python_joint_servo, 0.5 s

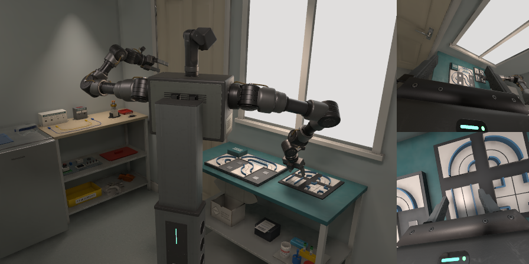R joints 64 68 -116 109 -20 -49 -45, 436 -496 884, 47 -25 -85, -46 -89 1, 70. L joints 64 75 -16 120 -65 18 -54, 500 344 1432, 64 -68 -36, -55 -73 41, 110. Torso joints 892. Base. Camera -1347 -480 1690, 90 29 -32, 31 -95 0
right.servo_j([1.121, 1.193, -2.027, 1.894, -0.343, -0.861, -0.778])
right.gripper.move(0.070)
left.servo_j([1.118, 1.305, -0.281, 2.092, -1.127, 0.311, -0.936])
left.gripper.move(0.110)
torso.move(0.892)
base.move(0.000, 0.000, 0.000)

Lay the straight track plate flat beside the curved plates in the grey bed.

right.servo_j([1.113, 1.201, -2.082, 1.953, -0.259, -0.911, -0.809])
left.servo_j([1.116, 1.306, -0.280, 2.092, -1.125, 0.310, -0.937])
